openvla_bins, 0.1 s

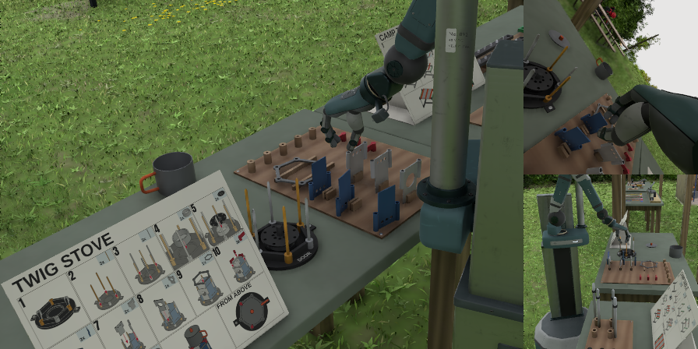R 165 -66 1263, 8 75 65, -85 -29 44, 19, tips 16 30 125, 21 64 125, 4 64 125. Base. Camera 737, -10 -87 -49

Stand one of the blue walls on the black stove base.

128 130 129 128 128 128 45 128 131 127 128 127 128 128 128 128 128 128 128
